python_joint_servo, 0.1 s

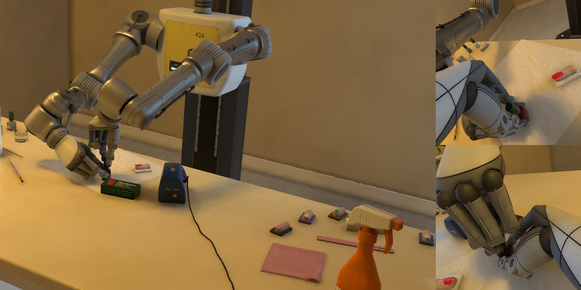R joints 59 8 -21 51 83 -69 3, 733 101 21, -50 63 -59, 78 63 0, 6, tips 16 35 134, 17 67 134, 7 48 67, -11 46 60. L joints 91 24 -133 26 0 89 58, 732 103 62, 0 1 -100, 54 84 0, 12, tips 15 -31 134, 16 -71 135, 7 -47 80, -11 -43 71. Torso joints 582. Camera 1949 1024 637, -85 -41 -32, -46 88 8
right.servo_j([1.038, 0.133, -0.359, 0.893, 1.450, -1.198, 0.060])
right.gripper.move(0.006)
right.move_thumb(0.016, 0.035, 0.134)
right.move_index(0.017, 0.067, 0.134)
right.move_middle(0.007, 0.048, 0.067)
right.move_ring(-0.011, 0.046, 0.060)
left.servo_j([1.582, 0.425, -2.318, 0.450, 0.003, 1.551, 1.014])
left.gripper.move(0.012)
left.move_thumb(0.015, -0.031, 0.134)
left.move_index(0.016, -0.071, 0.135)
left.move_middle(0.007, -0.047, 0.080)
left.move_ring(-0.011, -0.043, 0.071)
torso.move(0.582)

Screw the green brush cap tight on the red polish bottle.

right.servo_j([1.036, 0.133, -0.361, 0.895, 1.448, -1.198, 0.063])
right.gripper.move(0.000)
right.move_thumb(0.017, 0.068, 0.120)
right.move_index(0.023, 0.034, 0.118)
left.servo_j([1.636, 0.579, -2.216, 0.773, -0.050, 1.237, 1.226])
left.move_thumb(0.016, -0.031, 0.134)
left.move_index(0.016, -0.070, 0.135)
torso.move(0.580)
